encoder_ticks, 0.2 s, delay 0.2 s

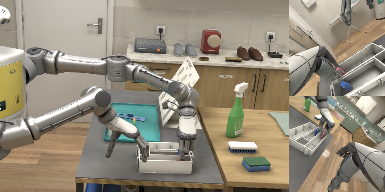R joints 74 43 -48 85 -118 75 -149, 712 -63 134, 2 1 -100, 93 37 2, 104, tips 9 -10 133, 25 112 135, 7 113 135, -11 113 131. L joints 87 35 -79 42 126 -58 -49, 845 147 71, 2 -6 -100, -44 90 -6, 0, tips 17 -39 133, 18 -62 135, 7 -49 68, -11 -47 60. Torso joints 645. Base. Camera 1211 -1119 760, -37 87 -33, 91 41 6
2884,2535,1497,3016,704,2900,349,104,9,-10,133,25,112,135,7,113,135,-11,113,131,3040,2442,1147,2526,3485,1388,1490,0,17,-39,133,18,-62,135,7,-49,68,-11,-47,60,645,0,0,2048

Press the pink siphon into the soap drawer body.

2884,2535,1497,3016,704,2900,349,104,9,-10,133,25,112,135,7,113,135,-11,113,131,3037,2442,1147,2528,3483,1390,1491,0,17,-38,132,18,-62,135,7,-49,68,-11,-47,60,645,0,0,2048
